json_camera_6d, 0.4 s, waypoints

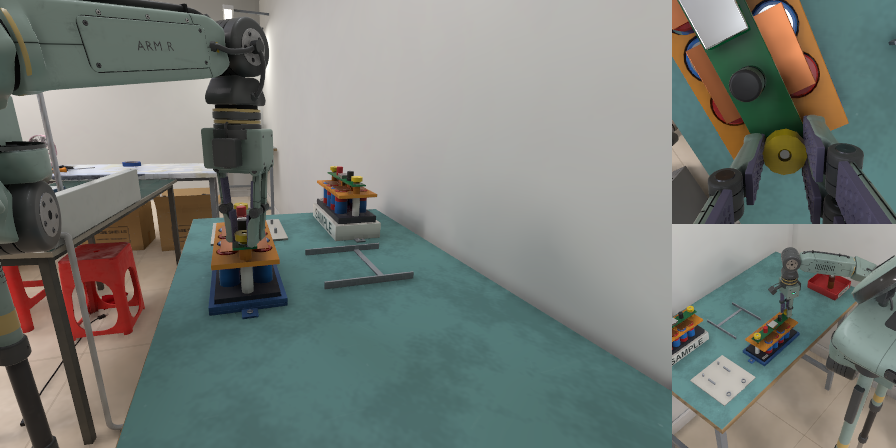R -138 9 508, -2 96 29, 99 7 -14, 25. Camera 284, 2 -96 -29
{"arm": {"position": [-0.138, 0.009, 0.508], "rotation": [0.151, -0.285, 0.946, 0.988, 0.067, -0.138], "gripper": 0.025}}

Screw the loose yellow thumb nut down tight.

{"arm": {"position": [-0.138, 0.009, 0.508], "rotation": [-0.605, -0.247, 0.757, 0.796, -0.160, 0.584], "gripper": 0.040}}
